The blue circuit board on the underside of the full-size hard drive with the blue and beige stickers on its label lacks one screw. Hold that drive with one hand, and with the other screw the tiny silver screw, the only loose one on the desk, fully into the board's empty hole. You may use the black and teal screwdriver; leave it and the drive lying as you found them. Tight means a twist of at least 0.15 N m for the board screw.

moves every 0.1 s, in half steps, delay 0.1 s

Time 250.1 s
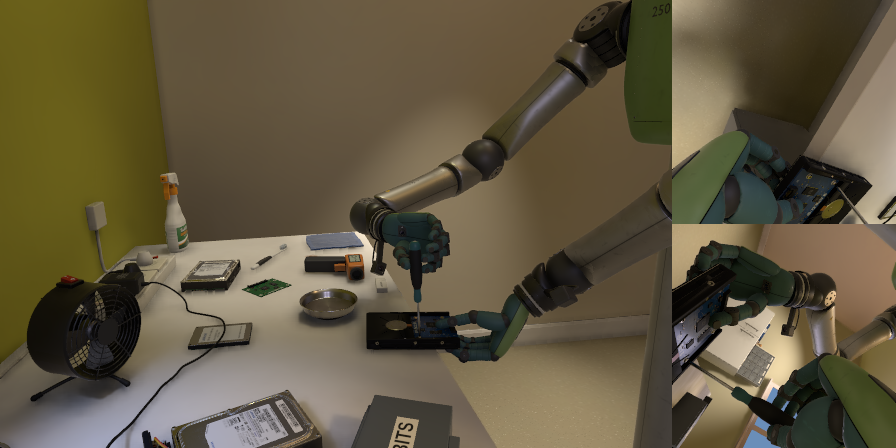C514 R528558421483508402599499483013t514530626i521558624m504558623r488566622l473570609e581531514 L540592425404506529500402519010t517470626i523443624m505446621r488447620l472438609e605510360

R494500498503478499500
R496500498502488501500
hold
hold
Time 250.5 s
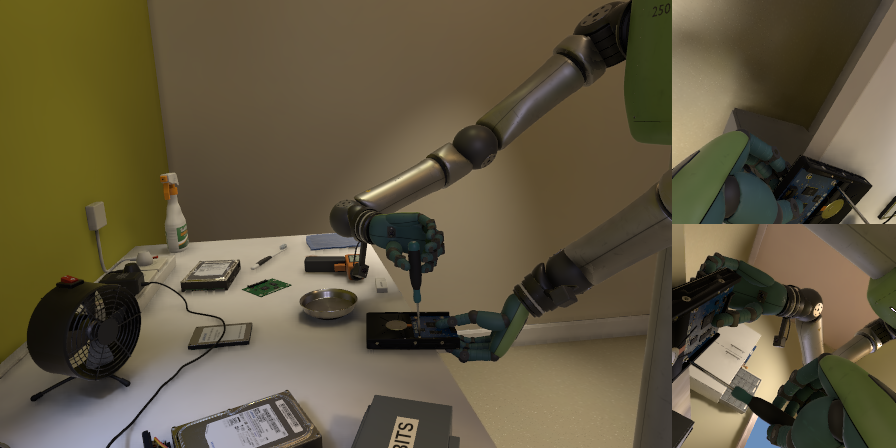C514 R528558420497508400600499497013t514530626i521558624m504558624r488566622l473570609e573522501 L540592425404506529500402518010t517470626i523443624m505446621r488447620l472438609e605510360

hold
R502504501500504500500
R502506501500508500500
R502508501501510498500
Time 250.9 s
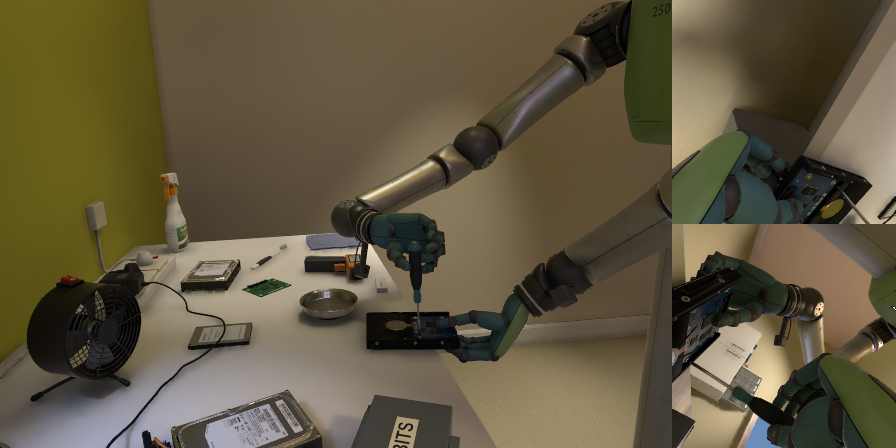C514 R528558420495508400600499495013t514530626i521558624m504558624r488566622l473570609e574523502 L540592425404506529500402518010t517470626i523443624m505446621r488447620l472438609e605510360

R504508500501516498500
R507508503500526500500
R509508504500536500500
R510508502502544501500
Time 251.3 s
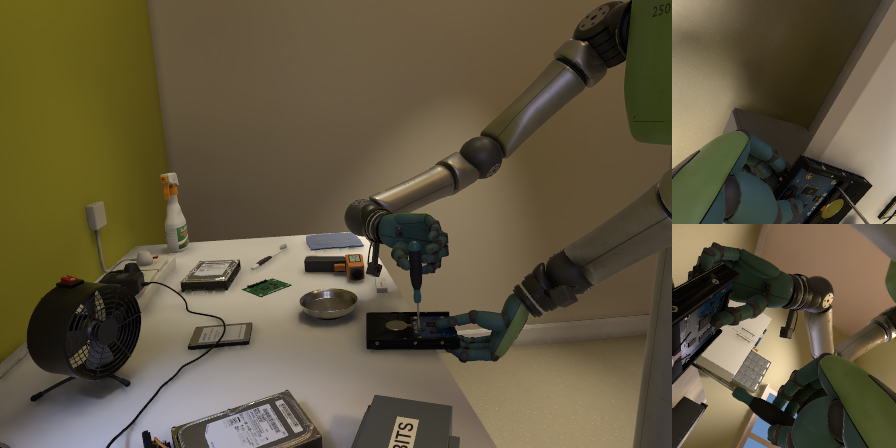C514 R528558420480508402598498480013t513530626i521558624m504558624r488566622l473570609e579529511 L540592425404506529500402519010t517470626i523443624m505446621r488447620l472438609e605510360

R511508500502546501500
R511508500501546498500
R509508499501546498500
R510508498500548500500
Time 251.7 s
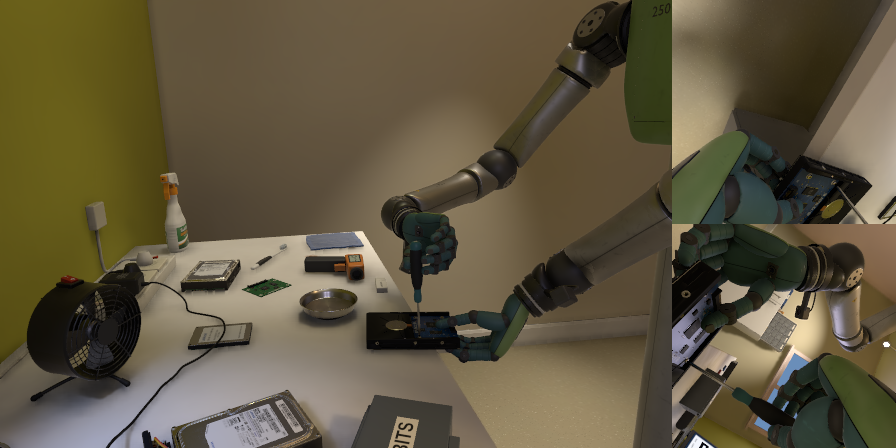C514 R529558420449509414586498449013t513530626i521558624m503558623r488566622l473570609e593538525 L540592425404506529500402518010t517470626i523443624m505446621r488447620l472438609e605510360

R509506495500548500500
R508508497500546500500
R509508495500546500500
R509508493502548501500
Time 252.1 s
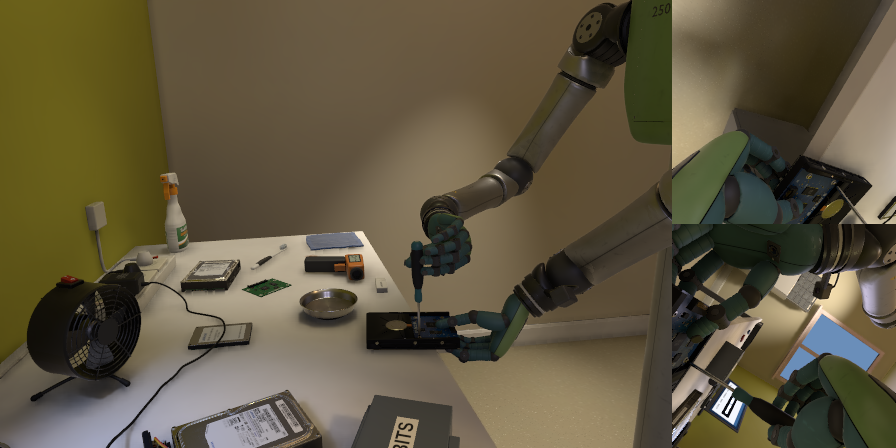C514 R530558420423508436564498423013t513530626i521558624m503558623r488566622l473570609e605543530 L540592425404506529500402518010t517470626i523443624m505446621r488447620l472438609e605510360

R509506493502546501500 Lm500504499
R509504495499542502500
R505506498497538501500e448468511
R503506497500538500500e475490487
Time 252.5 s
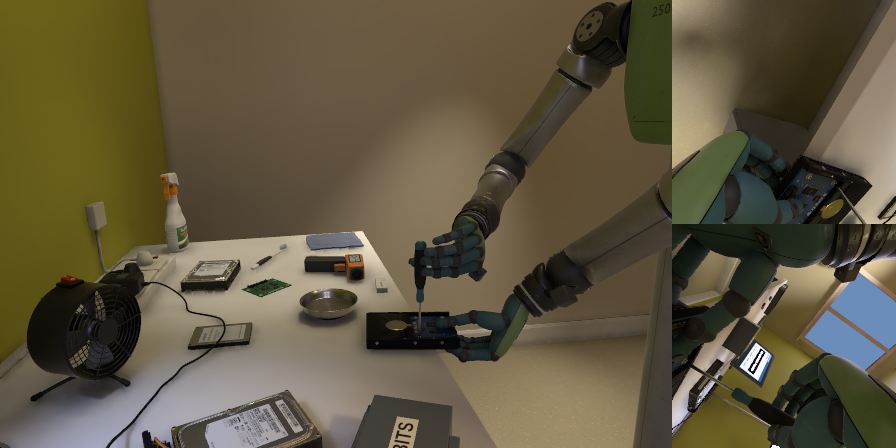C514 R531558419407508464536498407013t513530626i521558624m504558623r488566622l473570609e602540535 L540592425404506529500402519010t517470626i523443624m504446622r488447620l472438609e605510360

R505506493503538499500
R505506493501536498500
R504506495500528500500
R503506497500520500500
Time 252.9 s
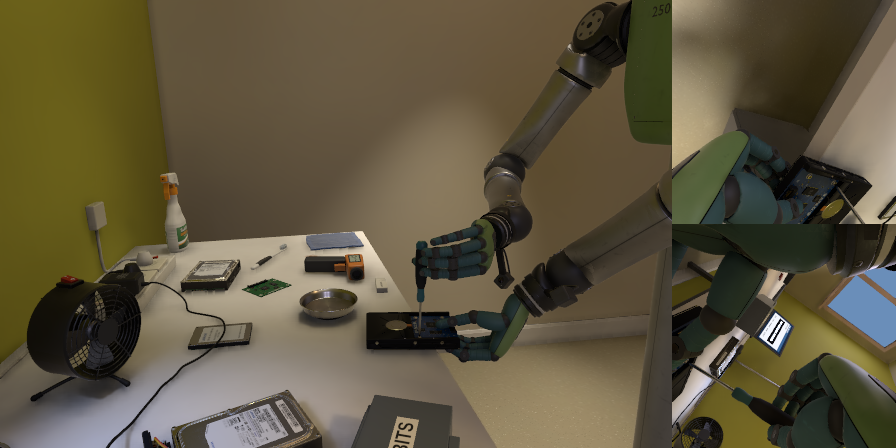C514 R532558419401508489511498401013t513530626i521558624m504558623r488566622l473570609e600541529 L540592425404506529500402519010t517470626i523443624m504446622r488447620l472438609e605510360

Lm500504498
R499504502501498498500
R498502506501486498500
R498500506501480498500
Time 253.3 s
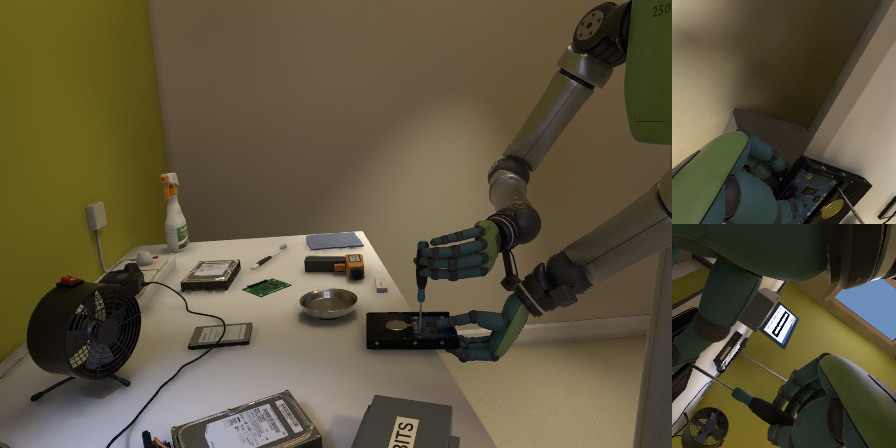C514 R532558419401508492508498400013t513530626i521558624m504558623r488566622l473570609e601543527 L540592425404506529500402519010t517470626i523443624m504446622r488447620l472438609e605510360

R498500506500482500500
R498500504500480500500
R496498505500472500500
R493498506500466500500
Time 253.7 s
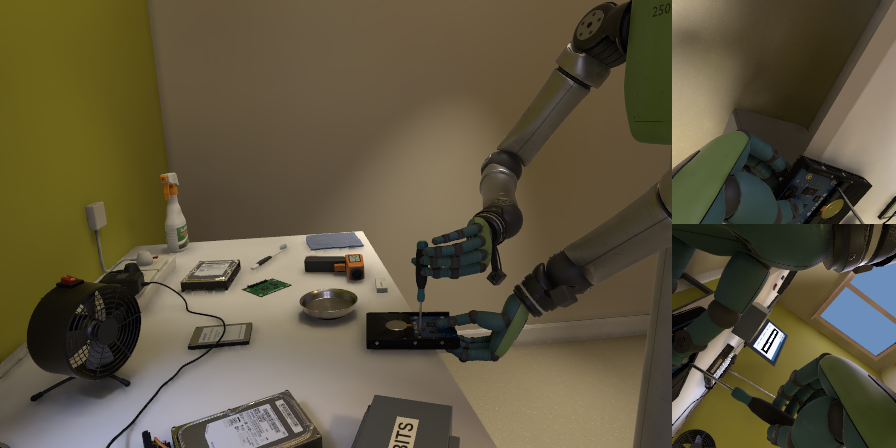C514 R532558420403508475524498403013t514530626i521558624m504558623r488566622l473570609e599539532 L540592425404506529500402519010t517470626i523443624m504446622r488447620l472438609e605510360

R494498504500464500500
R496502505501468498500e568544479
R494506508501466498500e547532472
R492502508501460498500e509512480
